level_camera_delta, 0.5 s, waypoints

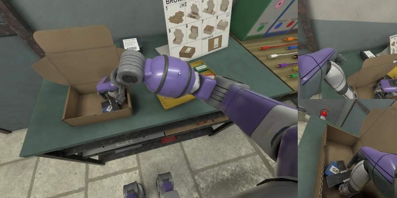R -152 412 257, -1 100 0, -95 -1 32, 35, tips 14 12 124, 14 81 125, 6 44 74, -10 40 65. L -390 157 240, 61 79 7, 16 -4 -99, 96, tips 15 12 123, 21 -106 124, 4 -106 125, -13 -107 122. Base. Head -14 58. Camera 449, 0 84 54, 100 0 0

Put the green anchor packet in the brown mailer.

R502448500500500500501t501499500i501501500m500500500r500500500 L500500500t500500500i500500500m500500500r500500500 B500500500
